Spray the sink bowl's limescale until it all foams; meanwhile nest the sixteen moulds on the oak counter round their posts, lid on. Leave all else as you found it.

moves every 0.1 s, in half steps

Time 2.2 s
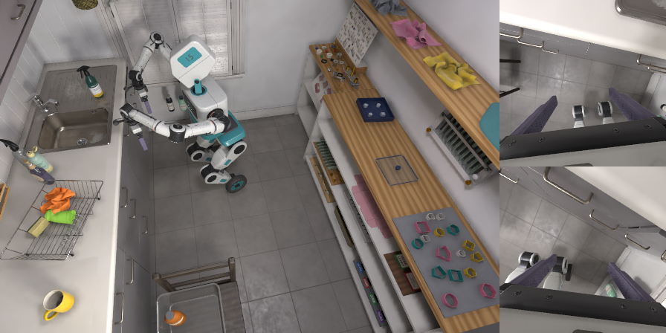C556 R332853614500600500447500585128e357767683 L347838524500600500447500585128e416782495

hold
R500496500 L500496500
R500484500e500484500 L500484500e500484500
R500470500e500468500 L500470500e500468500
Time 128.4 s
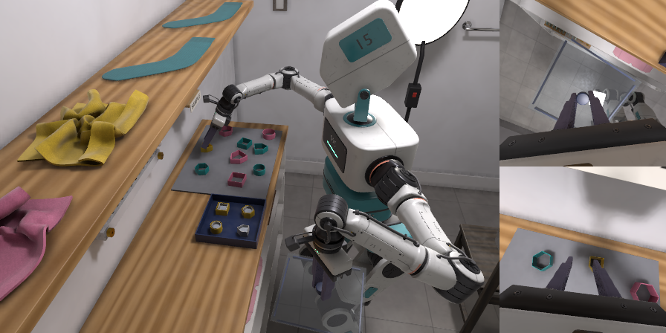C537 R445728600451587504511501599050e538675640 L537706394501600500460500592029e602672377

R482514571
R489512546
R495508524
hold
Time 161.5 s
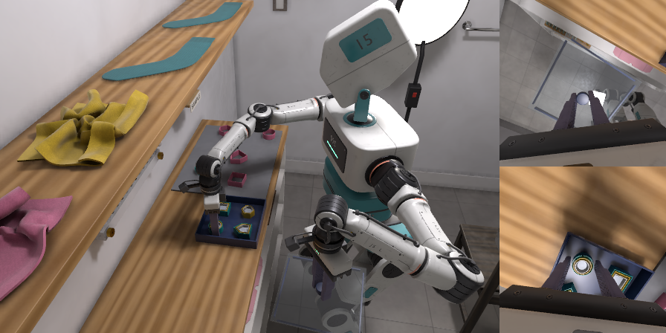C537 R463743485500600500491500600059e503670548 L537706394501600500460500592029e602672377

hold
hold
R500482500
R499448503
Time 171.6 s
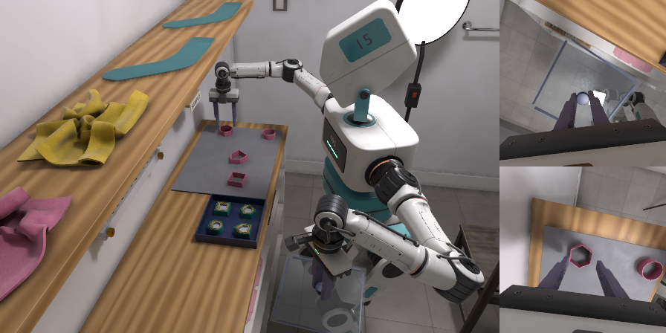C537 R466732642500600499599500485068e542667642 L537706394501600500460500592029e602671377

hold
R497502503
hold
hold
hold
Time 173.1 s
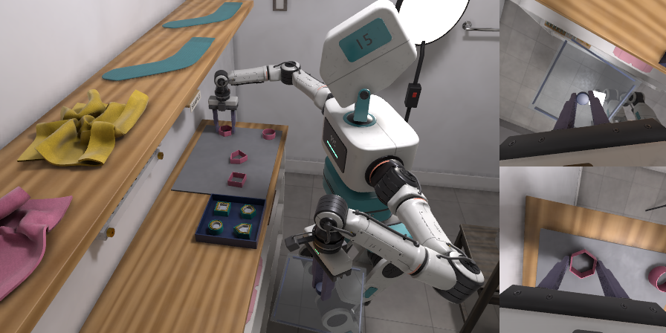C537 R465741643500600500599500484068e540669641 L537706394501600500460500592029e602671377

hold
hold
hold
hold
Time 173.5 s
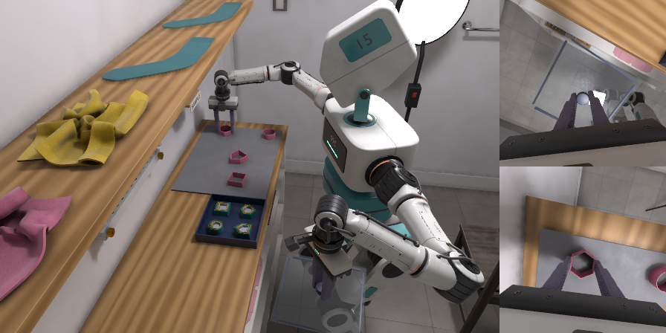C537 R465741643500600500599500484057e540669641 L537706394501600500460500592029e602671377

R502482499
R503450497
R519434473500502500500
R547446430500508500500
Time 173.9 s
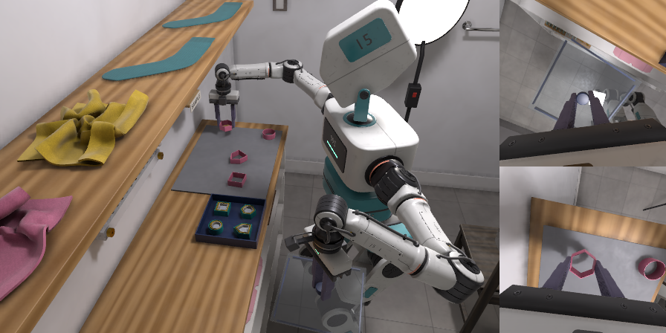C537 R468731638500600500599500483057e542668642 L537706394501600500460500592029e602671377

R565468401500512500500
R568486387500512500500
R563496382499512498500
R557500378497514499500e504496500
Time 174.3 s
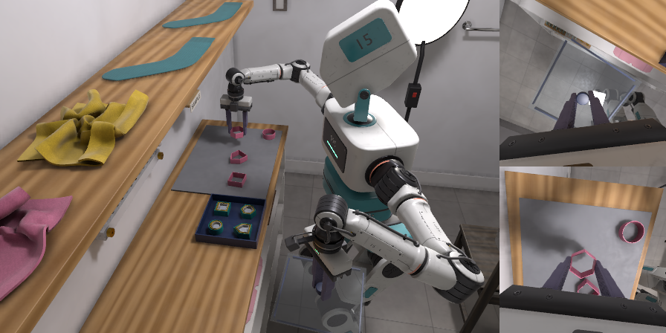C537 R482728614499600501597501474057e549670646 L537706394501600500460500592029e602671377

R551502374497514497500e486482493
R543502371497514497500e468478485
R534502369497516499500
R526502365497516499500
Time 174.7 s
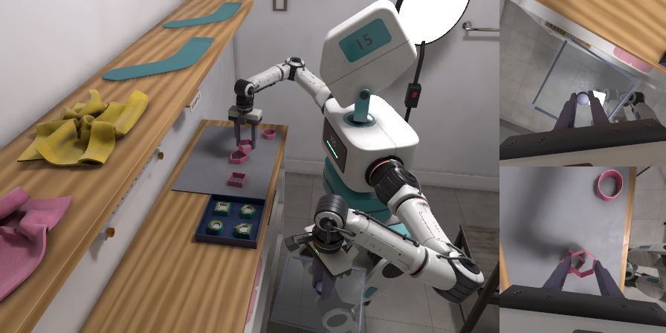C537 R491728586499600501593501463057e543665642 L537706394501600500460500592029e602671377

R517500365497516499500
R510502364497516499500e413460432
R505502361497516499500e411458418
R500502361497516499500e415460406
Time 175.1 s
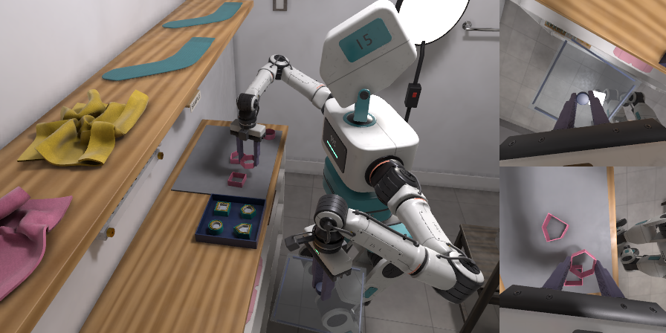C537 R492728557500600501588501453057e525657628 L537706394501600500460500592029e602671377

R497502363497516499500
R493500364497516499500
R492500362497518499500
R494502362497518499500
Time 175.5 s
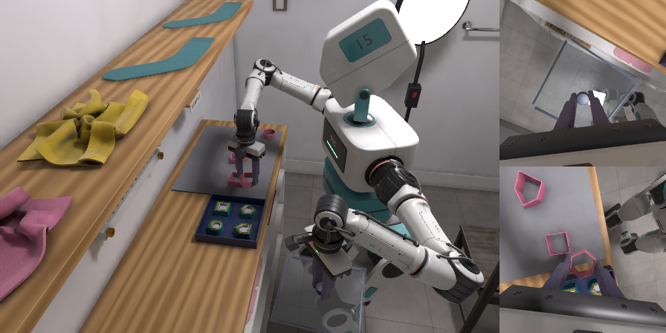C537 R491728528500600501581500442057e509652604 L537706394501600500460500592029e602671377

R497506369496516502500
R498512386496512502500e476496395
R499514409498510501500
R500516437498508501500
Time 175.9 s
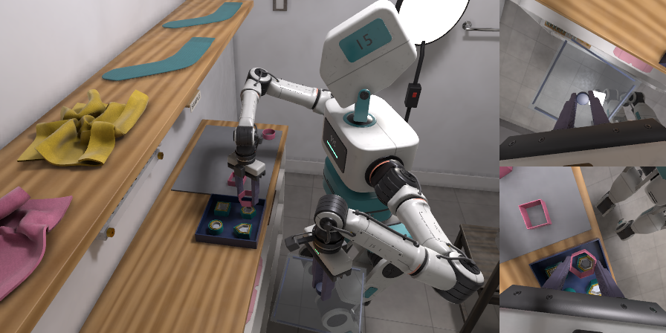C537 R491730508500600501576501435057e503651581 L537706394501600500460500592029e602672377

R500514463
R500506485
hold
hold
hold
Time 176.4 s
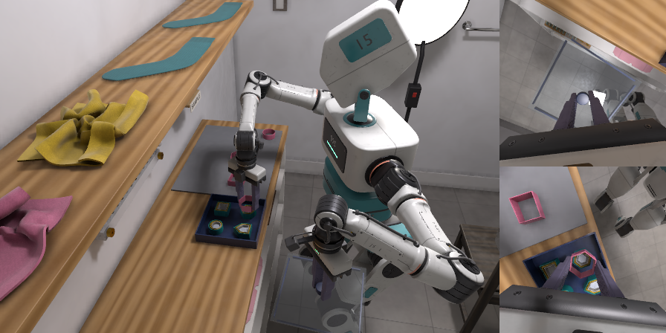C537 R491732503500600500575500434057e503652576 L537706394501600500460500592029e602672377

hold
R498514501
R497530499
R500536500
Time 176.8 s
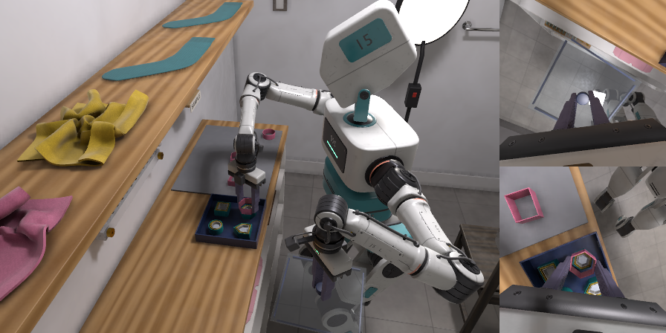C537 R491736503500600500575500434057e502653576 L537706394501600500460500592029e602672377

R500532500
R500528500
R500526500
R500516500
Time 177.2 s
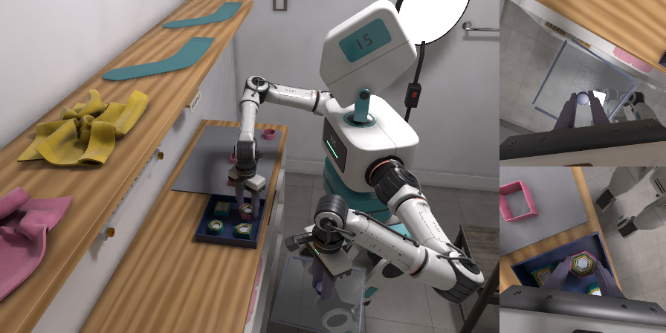C537 R491742503500600500575500434058e501657576 L537706394501600500460500592029e602672377

R500506500498500501497
hold
hold
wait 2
R500500500502500499510
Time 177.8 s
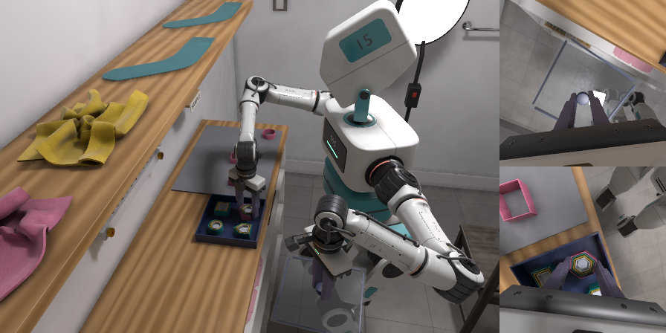C537 R491742503500600499575500434058e501657576 L537706394501600500460500592029e602672377

R500500500502500499509
hold
hold
hold
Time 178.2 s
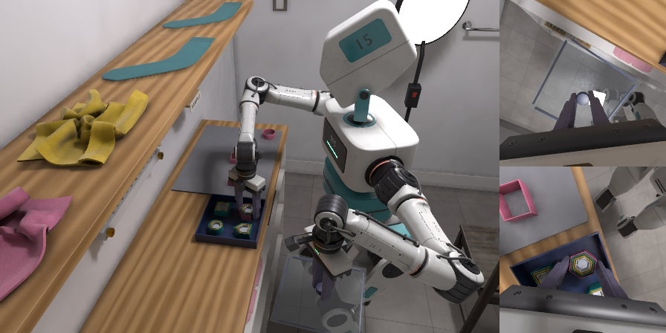C537 R491742503500600500575500434067e501657575 L537706394501600500460500592029e602672377

hold
R500484500
R500456500
R496440521500494500500
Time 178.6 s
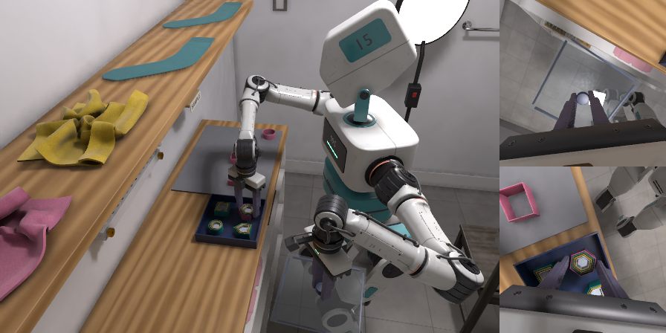C537 R491738503500600500575500434067e502655576 L537706394501600500460500592029e602672377

R486442560500484500500
R480458591500476500500
R476480608499472498500
R476494612501470497500e528502597
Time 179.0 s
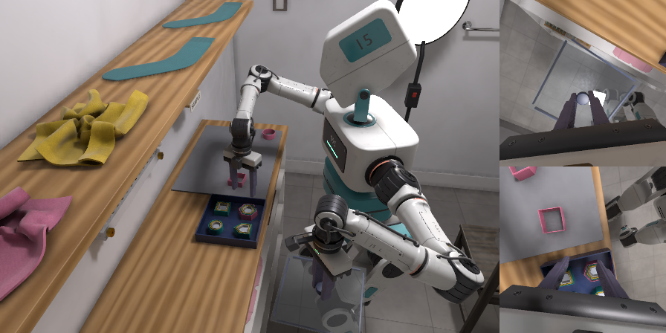C537 R488729517500600500583500445067e505652593 L537706394501600500460500592029e602672377

R476500612502470499500e532508591
R478504603503474501500e531514580
R483512588502478499500e530516566
R487516566502482499500
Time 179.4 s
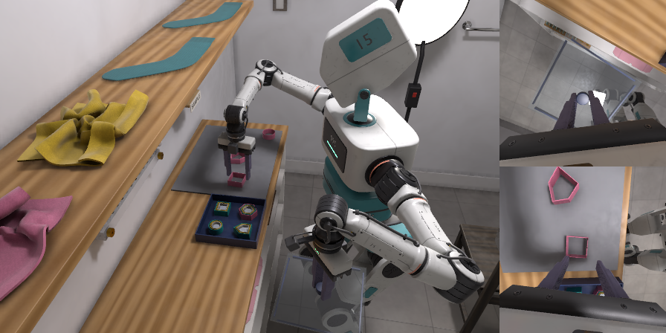C537 R482730543500600500594500465067e512655611 L537706394501600500460500592029e602672377

R489514546502488499500
R494508526502494499500
R496504512
hold
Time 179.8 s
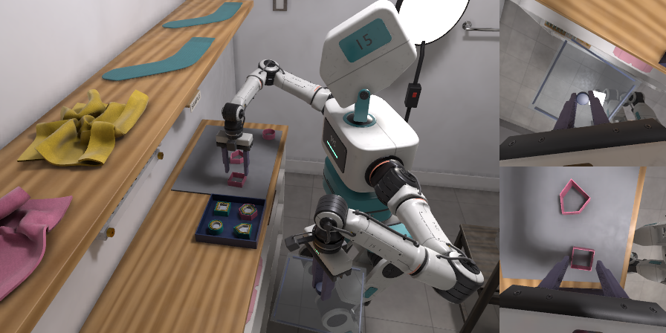C537 R480732549501600500596500471067e514657616 L537706394501600500460500592029e602672377

hold
hold
hold
R499522498
R499542498499502503500
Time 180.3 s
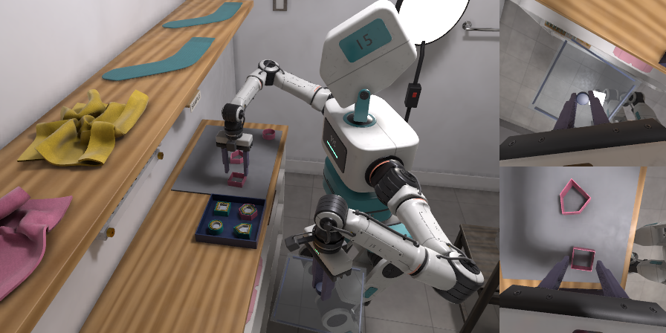C537 R480733549501600501596500470067e514658615 L537706394501600500460500592029e602672377

R499546498
R500536500
R500522500
hold
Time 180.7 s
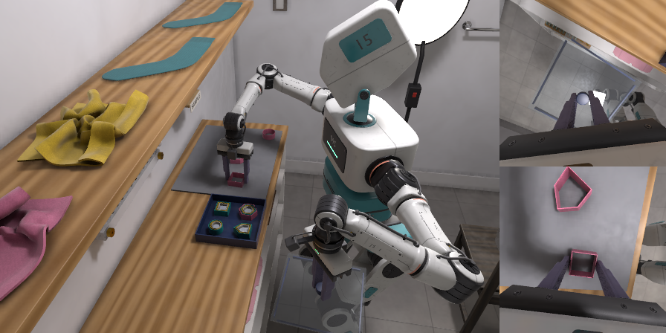C537 R480741549500600500595500470067e513661615 L537706394501600500460500592029e602672377

hold
hold
R500498500500500500488
hold
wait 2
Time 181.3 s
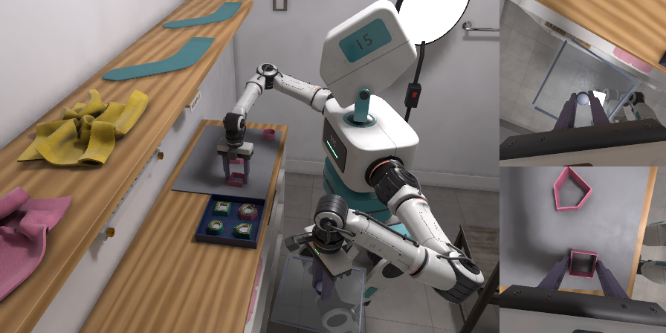C537 R480741549500600500595500470061e513661615 L537706394501600500460500592029e602672377

hold
hold
R499482498
R498448496500500500496
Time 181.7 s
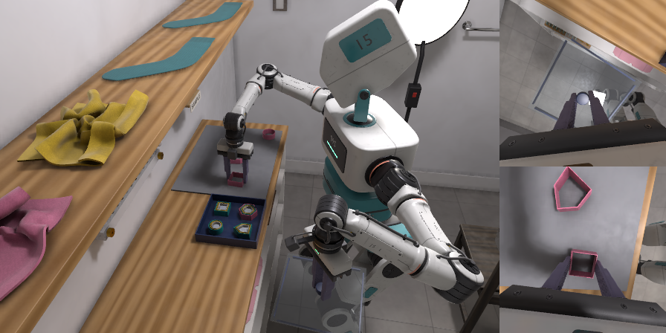C537 R480740549500600500595500470058e513660615 L537706394501600500460500592029e602672377

R491434469500498500500
R478446422499494498500e467470431
R466468388499490498500e452478396
R463486375500490500500e455490382
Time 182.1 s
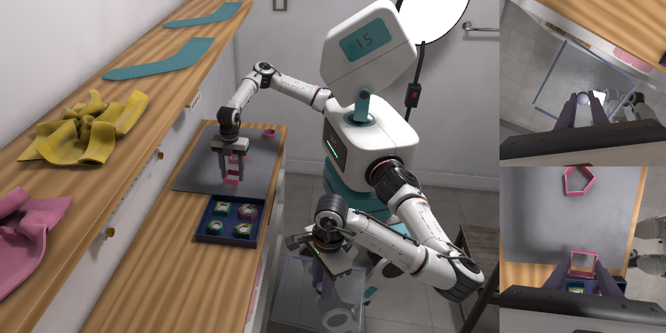C537 R476728534501600500596499474058e507655602 L537706394501600500460500592029e602671377

R466502382499490503500e463504385
R469512396499492503500e474510398
R474516418498494501500
R480518443498496501500
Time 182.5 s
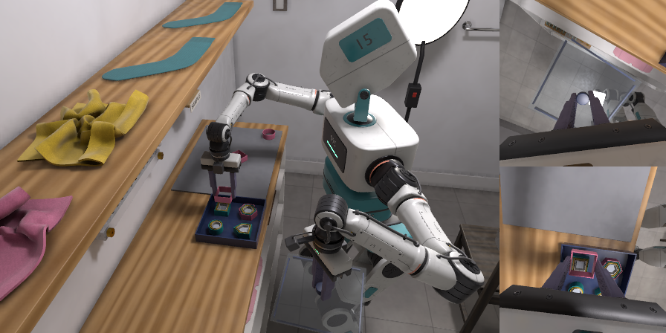C537 R470730512501600501598499480058e501656579 L537706394501600500460500592029e602671377

R489514468
hold
hold
R498500501
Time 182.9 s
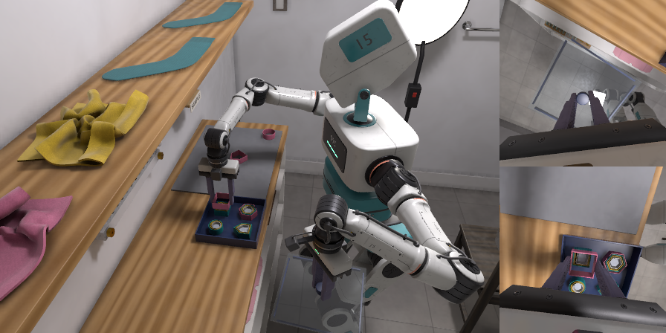C537 R468732508500600500598500480058e501658575 L537706394501600500460500592029e602671377

hold
R500500500
hold
hold
hold
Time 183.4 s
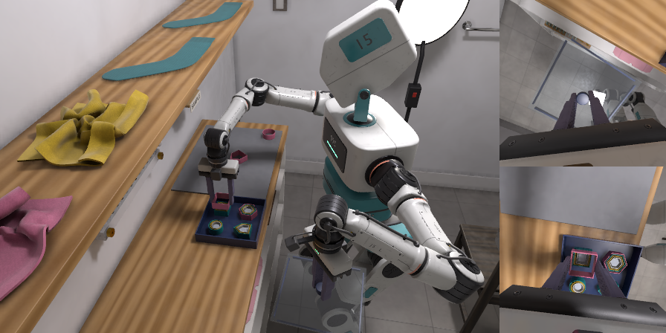C537 R468732507500600500598500480058e501658575 L537706394501600500460500592029e602671377

R499512503
R500524504501500502500
R500528504
R501524502
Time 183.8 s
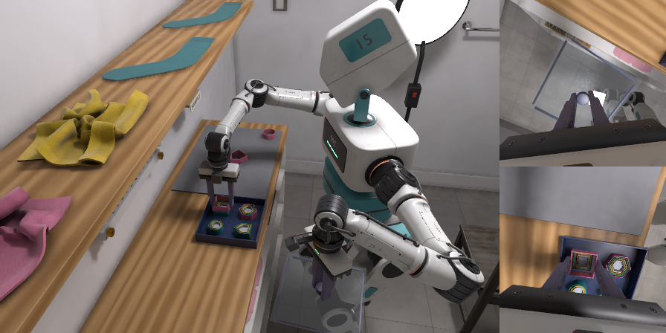C537 R468736508499600500598501480058e501660575 L537706394501600500460500592029e602671377

R503524501
R500524500
R500522500
R500520500
